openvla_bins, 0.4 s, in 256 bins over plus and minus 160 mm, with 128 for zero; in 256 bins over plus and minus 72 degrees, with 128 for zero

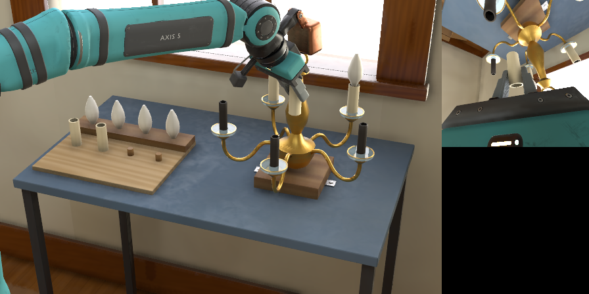R 155 -113 1507, 44 54 71, -63 -38 68, 25. Base. Camera 912, -1 -87 -49

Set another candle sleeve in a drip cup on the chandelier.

199 126 123 129 137 133 47 128 128 128
